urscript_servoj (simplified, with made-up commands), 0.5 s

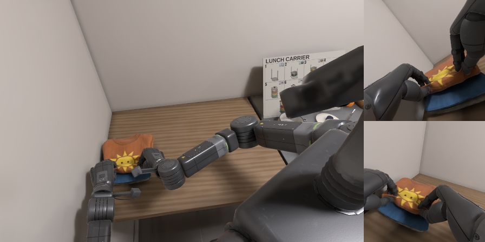R joints 61 -2 -89 88 0 -88 122, 498 148 79, 42 34 -84, 87 -42 26, 0, tips 13 38 124, 24 48 125, 5 55 124, -10 43 56, -22 42 51. L joints 14 46 -23 105 29 -23 19, 548 249 79, 56 -20 -80, -76 27 -59, 0, tips 19 -40 124, 26 -57 127, 7 -54 125, -10 -43 56, -22 -41 51. Torso joints 304. Base. Camera 10 270 764, 60 -40 -69, -58 -81 -4
right: servoj([1.0664, -0.0355, -1.5564, 1.5305, 0.0008, -1.5424, 2.1253])
right: rq_move(255)
right: set_thumb([0.013, 0.038, 0.124])
right: set_index([0.024, 0.048, 0.125])
right: set_middle([0.005, 0.055, 0.124])
right: set_ring([-0.010, 0.043, 0.056])
right: set_little([-0.022, 0.042, 0.051])
left: servoj([0.2481, 0.7994, -0.4048, 1.8311, 0.5089, -0.4069, 0.3271])
left: rq_move(254)
left: set_thumb([0.019, -0.040, 0.124])
left: set_index([0.026, -0.057, 0.127])
left: set_middle([0.007, -0.054, 0.125])
left: set_ring([-0.010, -0.043, 0.056])
left: set_little([-0.022, -0.041, 0.051])
set_torso([0.304])
set_base([0.000, 0.000, 0.0000])

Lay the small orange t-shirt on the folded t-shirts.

right: servoj([1.0631, -0.0376, -1.5599, 1.5360, -0.0029, -1.5463, 2.1241])
right: set_thumb([0.022, 0.081, 0.099])
right: set_index([0.017, 0.028, 0.114])
right: set_middle([0.005, 0.037, 0.113])
right: set_little([-0.021, 0.041, 0.051])
left: servoj([0.2417, 0.8099, -0.4058, 1.8368, 0.5112, -0.4038, 0.3243])
left: rq_move(255)
left: set_thumb([0.022, -0.082, 0.099])
left: set_index([0.018, -0.032, 0.114])
left: set_middle([0.004, -0.035, 0.113])
left: set_little([-0.021, -0.041, 0.051])
set_base([0.000, 0.000, 0.0002])
